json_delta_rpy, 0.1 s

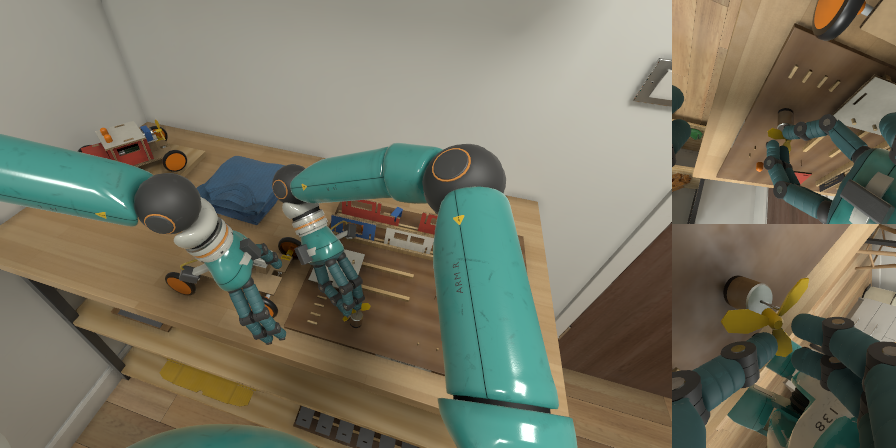R 409 -116 72, -58 -43 -69, -45 -53 72, 8, tips 0 -13 146, 12 13 148, -12 12 147. L 387 5 127, 7 -44 -90, 99 10 2, 120, tips 0 69 145, 12 -68 147, -12 -67 147. Base. Camera 63 -92 621, 71 0 -71, 3 -100 3

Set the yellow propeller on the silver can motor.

{"right": {"position": {"x": 0.9, "y": 3.5, "z": 4.3}, "rotation": {"roll": 2.0, "pitch": -2.8, "yaw": -0.3}, "grip": 0.14, "thumb": {"thumb_x": 0.0, "thumb_y": -5.4, "thumb_z": -0.1}, "index": {"index_x": 0.0, "index_y": 4.5, "index_z": 0.3}, "middle": {"middle_x": 0.0, "middle_y": 4.4, "middle_z": 0.0}}}
